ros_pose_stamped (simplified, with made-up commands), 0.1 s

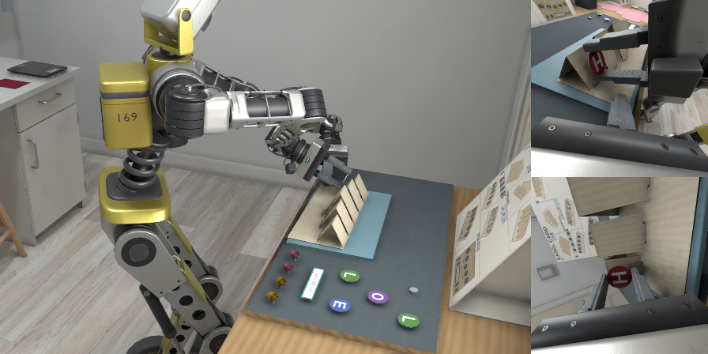R 499 -27 75, 76 -51 -40, -36 19 -91, 41. L 476 29 40, -32 -83 -45, -93 36 -1, 0. Base. Camera -120 -1441 817, 24 86 -44, 97 -26 3
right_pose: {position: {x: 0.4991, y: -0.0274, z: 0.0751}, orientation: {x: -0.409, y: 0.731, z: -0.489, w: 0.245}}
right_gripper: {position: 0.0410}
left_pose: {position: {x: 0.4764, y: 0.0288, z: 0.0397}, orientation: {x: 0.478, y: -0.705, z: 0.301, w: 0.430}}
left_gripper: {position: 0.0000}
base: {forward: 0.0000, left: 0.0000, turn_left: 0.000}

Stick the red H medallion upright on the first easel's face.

right_pose: {position: {x: 0.5032, y: -0.0306, z: 0.0719}, orientation: {x: -0.409, y: 0.728, z: -0.492, w: 0.245}}
right_gripper: {position: 0.0364}
left_pose: {position: {x: 0.4747, y: 0.0316, z: 0.0251}, orientation: {x: 0.485, y: -0.707, z: 0.289, w: 0.426}}
base: {forward: -0.0001, left: 0.0001, turn_left: 0.000}
